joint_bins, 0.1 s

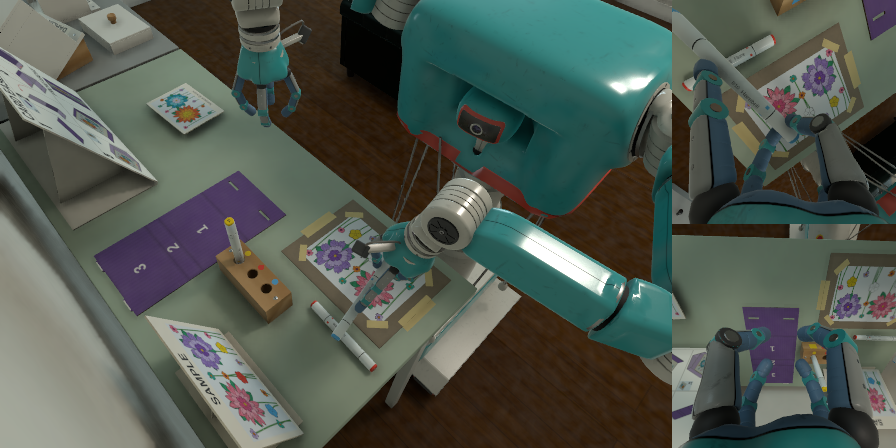R joints 100 75 -70 114 111 -95 18, 410 -260 240, 1 0 -100, 71 71 1, 43, tips 0 -28 123, 28 0 123, 0 28 123, -28 0 123. L joints 81 45 -65 111 -94 73 7, 433 51 112, 8 -35 -93, 24 -90 36, 9, tips 0 11 123, 85 0 118, 0 -12 124, -86 0 117. Torso joints 329. Base. Camera 766 254 740, -43 -41 -80, -72 70 3

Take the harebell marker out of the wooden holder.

128 127 128 127 129 128 128 87 128 128 128 128 128 128 128 128 128 128 128 128 123 137 133 134 130 121 106 0 128 128 128 128 128 128 128 128 128 128 128 128 128 128 128 128
